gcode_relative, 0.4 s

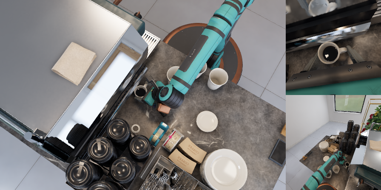R 304 -472 42, -46 -45 -77, -70 72 0, 83. Camera 719 -562 1360, -29 6 -96, 20 98 0

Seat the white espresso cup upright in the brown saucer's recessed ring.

G91 G1 X20.3 Y20.3 Z37.8 A0.0 B0.0 C0.0 S73.6
